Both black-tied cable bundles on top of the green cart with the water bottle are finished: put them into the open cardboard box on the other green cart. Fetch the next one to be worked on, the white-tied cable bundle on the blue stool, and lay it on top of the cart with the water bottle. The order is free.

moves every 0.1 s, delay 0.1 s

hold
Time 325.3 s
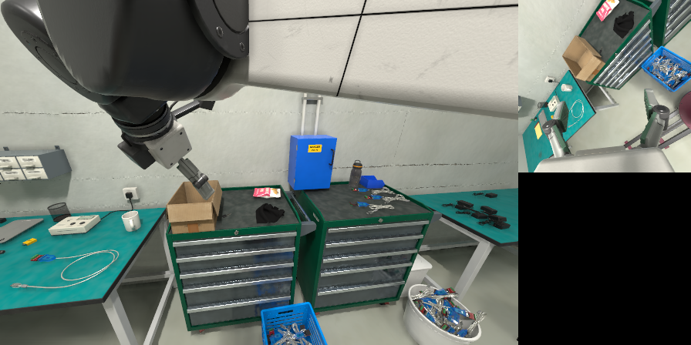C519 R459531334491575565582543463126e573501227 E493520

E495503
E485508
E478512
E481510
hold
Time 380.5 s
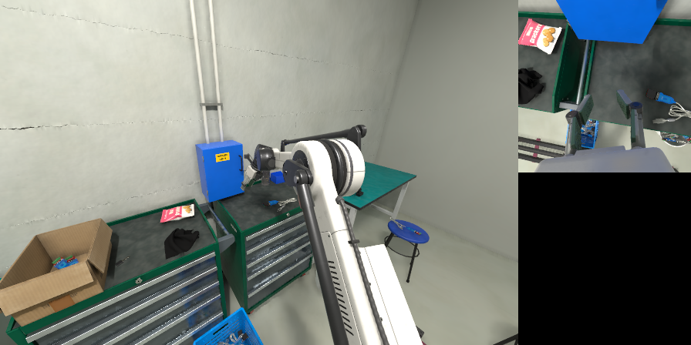C522 R484610466463588531566501576046e531528324 E488523

B524442471
B524446473
B523451475
B522457477
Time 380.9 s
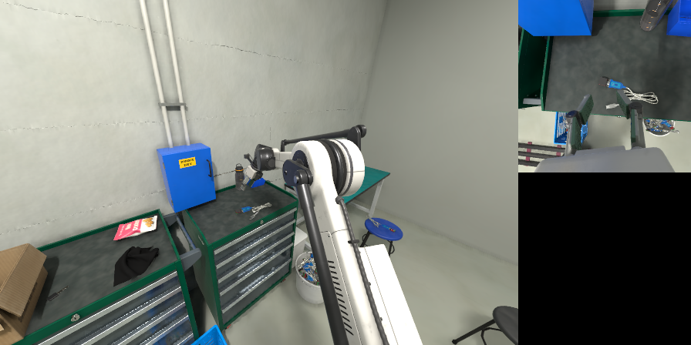C522 R484610466463587531565501576046e531529325 E488523

B520462480
B518467483
B515473486
B512478488
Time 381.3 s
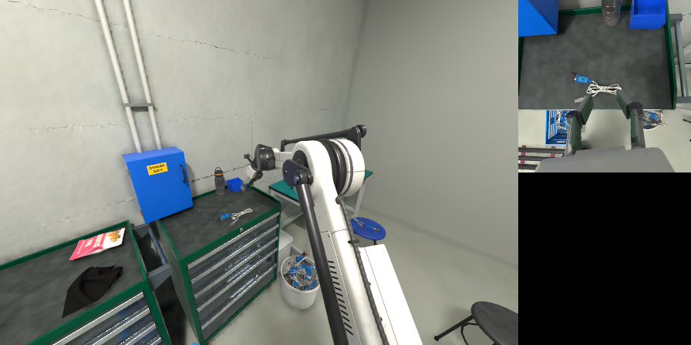C522 R484610466463587531565501576046e530529325 E488523

B510484491
B507490494
B503495497
B501497498
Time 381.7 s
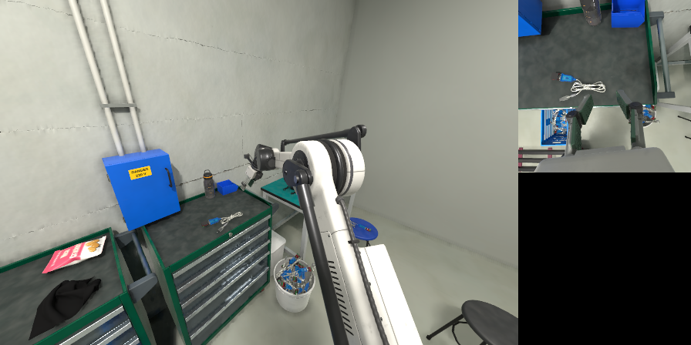C522 R484611466463588531566501576046e531528324 E488523

B503494497
B508488494
B512482491
B515476488
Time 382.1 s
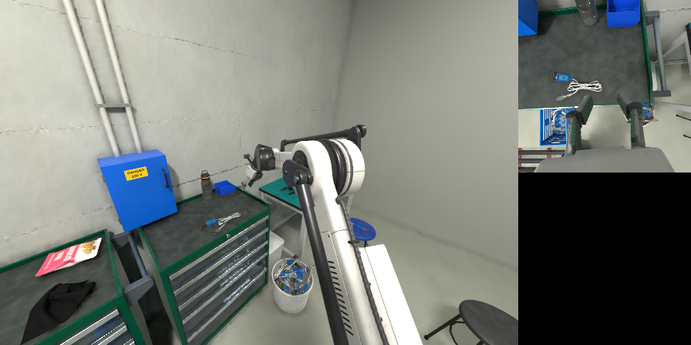C522 R484610466463588532566500575046e531528325 E488523

B518472485
B521467482
B524463480
B529459478
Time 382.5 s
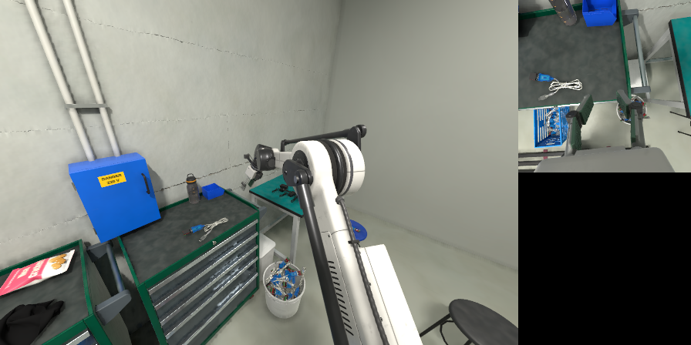C522 R484610466463588532566500575046e531528324 E488523

B532456476
B535452474
B538450472
B542448470
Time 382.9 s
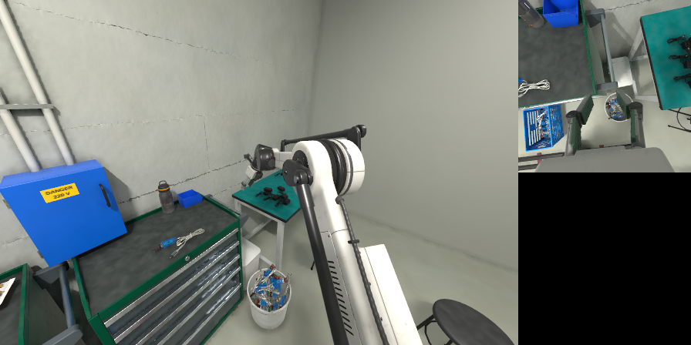C522 R484610466463588532566500575046e531529325 E488523

B545446469
B547445468
B550445468
B552446467
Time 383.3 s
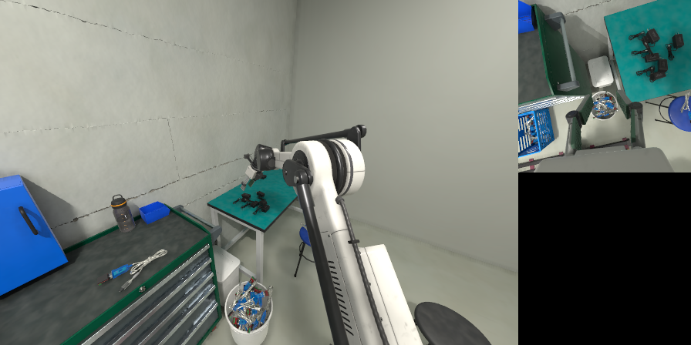C522 R484610466463588531566500576046e531528325 E488523

B553447467
B554448467
B555450468
B556452468
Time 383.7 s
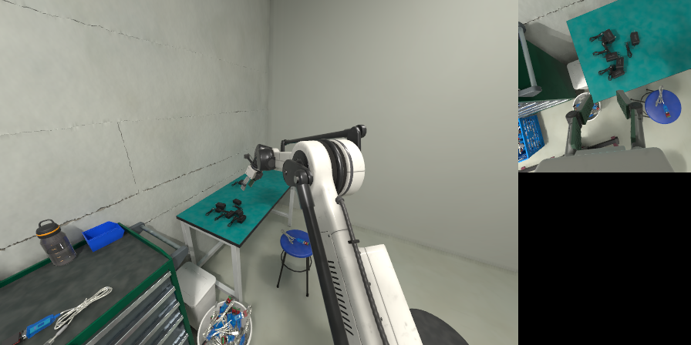C522 R484610466463588531566500576046e531528325 E488523

B555455469
B554458470
B552461471
B550464472
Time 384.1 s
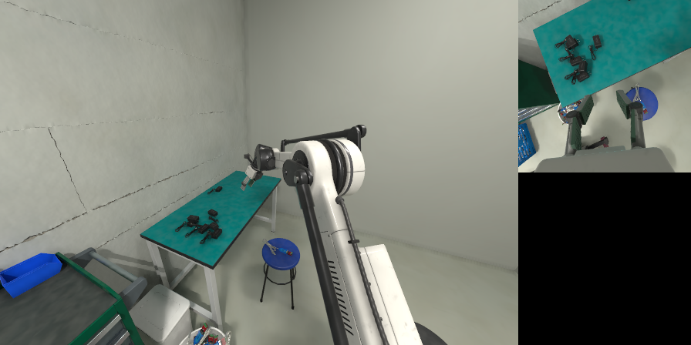C522 R484610466463588531566501576046e531529325 E488523

B547468474
B544472477
B540475479
B536478481
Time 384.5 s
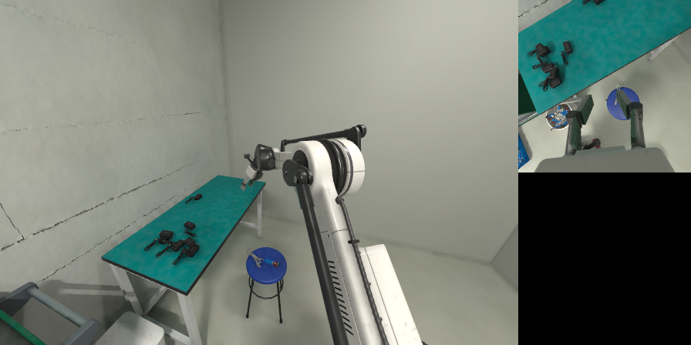C522 R484610466463588531565501576046e531529324 E488523

B532482484
B527485487
B521488489
B515491491
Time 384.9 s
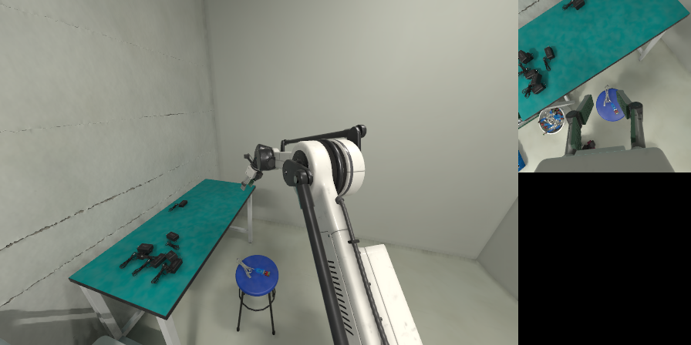C522 R484611466463588531565501576046e531528324 E488523

B510495495
hold
hold
hold
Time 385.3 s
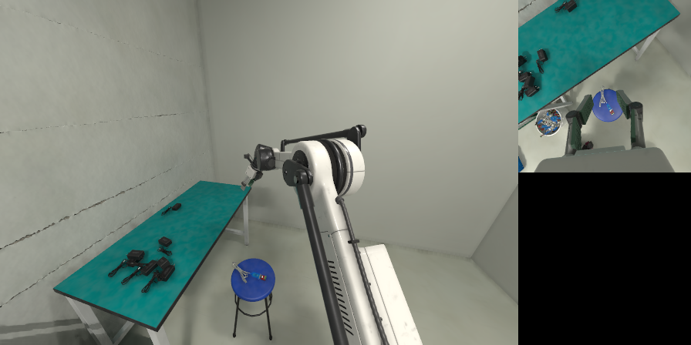C522 R484611466463588531566501576046e531528324 E488523

hold
hold
R500501500
R500505500e500505500
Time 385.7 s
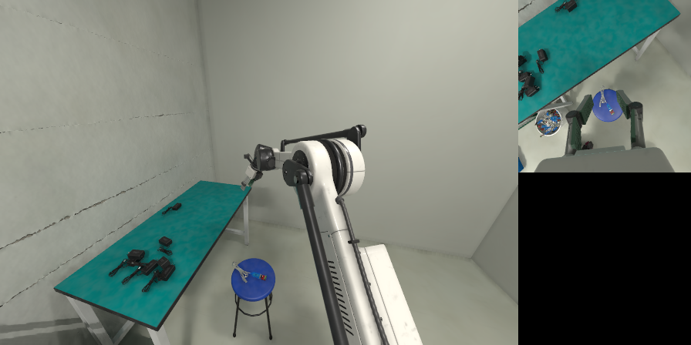C522 R484610466463588531566500575046e531528325 E488523

R500512500e500512500
R500519500e500520500
R500526500e500525500
R500532500e500528501
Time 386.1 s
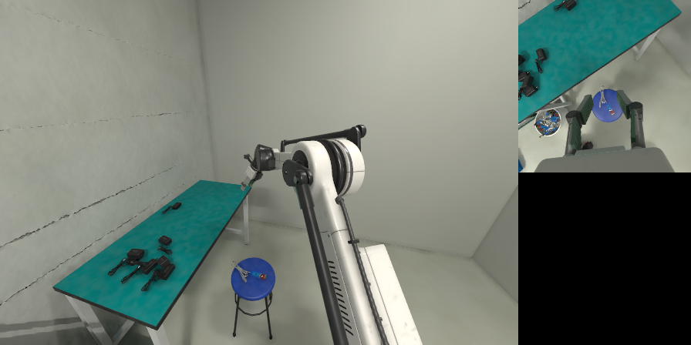C522 R484611466463588532566500575046e531529325 E488523

R500533500e500529501
R500531500e500529501
R500530500e500529500
R500529500e500528500
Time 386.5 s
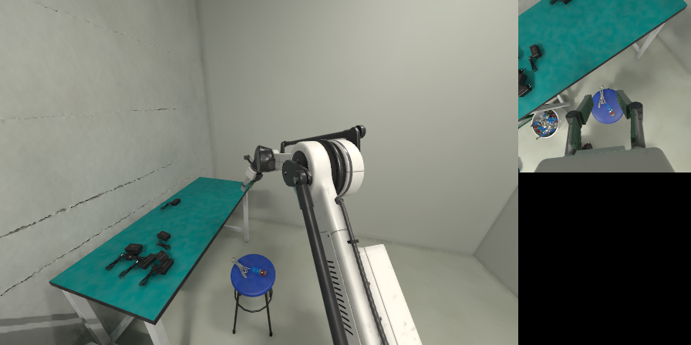C522 R484612466463588532566500575046e531529325 E488523

R500527500e500527500
R500526500e500527500
R500526500e500527500
R500527500e500527500
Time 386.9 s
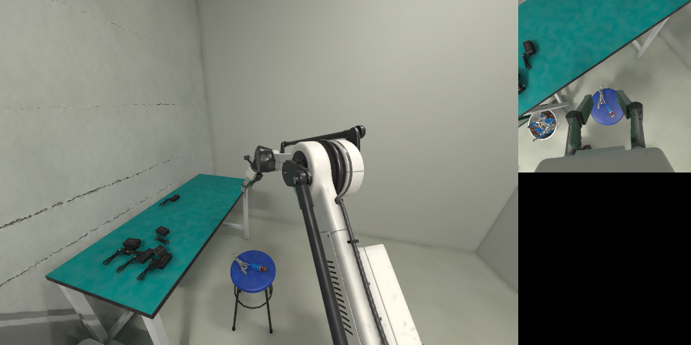C522 R484612466463588532566500575046e531529325 E488523

R500526500e500527500
R500527500e500527500
R500526500e500527500
R500527500e500527500
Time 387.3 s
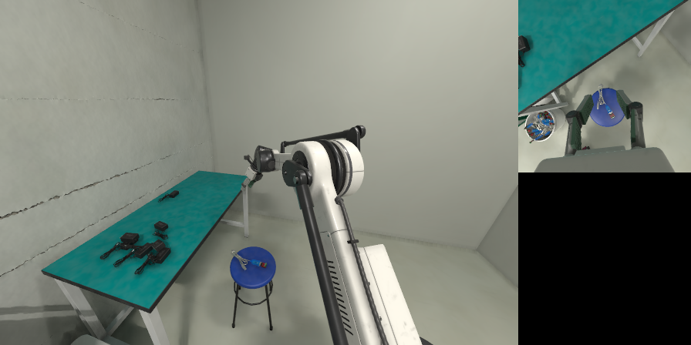C522 R484612466463588532566500575046e531529325 E488523

R500526500e500527500
R500523500e500526499
R500517500e500522499
hold
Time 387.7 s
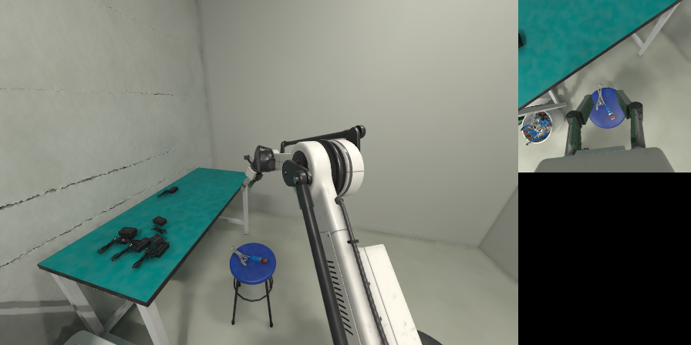C522 R484612466463588532566500575046e531529325 E488523

hold
hold
hold
R498512499
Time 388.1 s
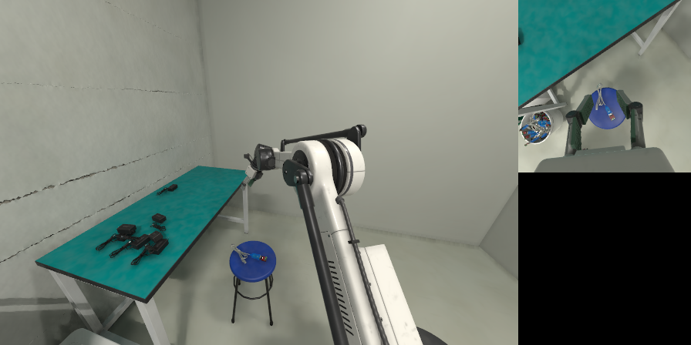C522 R484610466463588531566500575046e531528325 E488523

R496523498
R493538497500501500500
R491548496
R489558495500502500500
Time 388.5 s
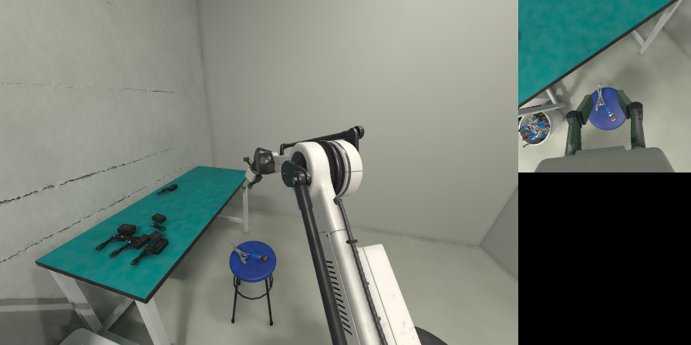C522 R483616466463587532566500575046e530529325 E488523

R488565494500502500500
R487570493500502500500
R487572493500502500500
R487572493499502500500
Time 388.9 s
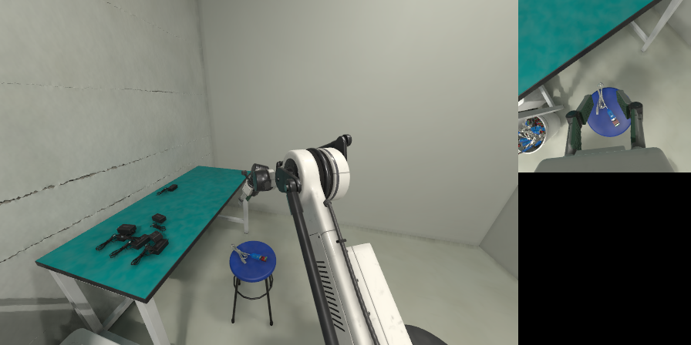C522 R479636464464587533567500574046e527535330 E488523

R487572493499502499500
R487572494499502499500
R487572494500502499500
R487572494500502500500
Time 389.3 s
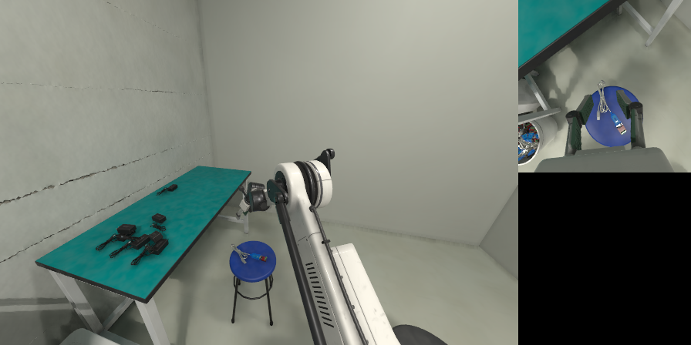C522 R475660462465587533569500572046e523544336 E488523

R487572493500502500500
R487571493500502500500
R488568493
R489563494500502499500
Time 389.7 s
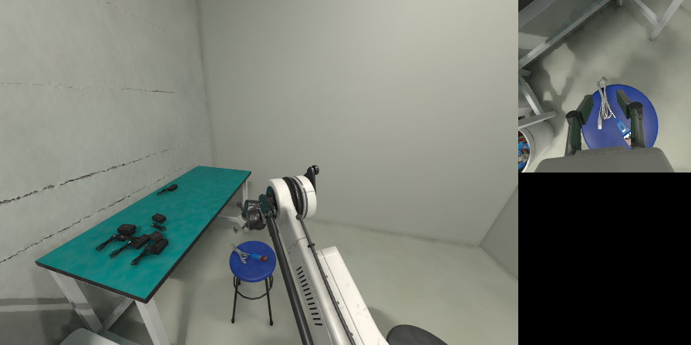C522 R470684460465587535571500571046e519558343 E488523

R490558495
R491550496
R492543496
R494534497499500500500
